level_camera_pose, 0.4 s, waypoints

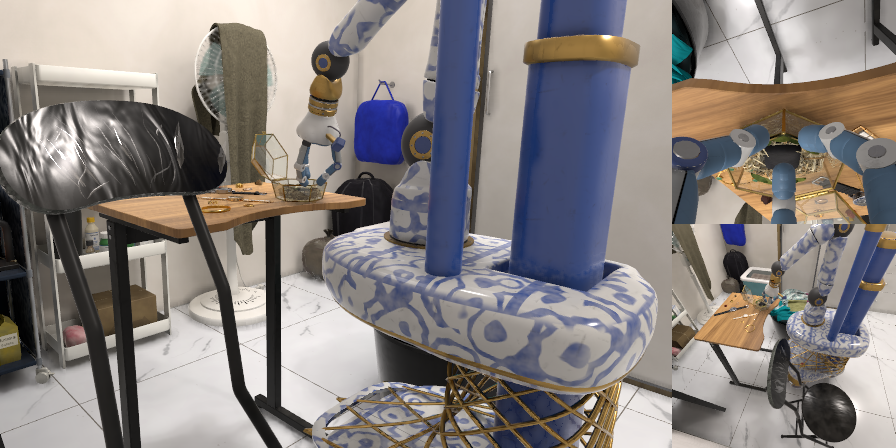R -52 129 1082, -16 94 30, -99 -16 0, 25, tips 0 -21 146, 18 10 146, -18 10 146. Base. Camera 875, 0 21 98, 100 -2 0
R487532520484594530401484500025t500500500i500500500m500500500 B500500500

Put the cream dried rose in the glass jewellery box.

R487527520484594530401484500026m499500500
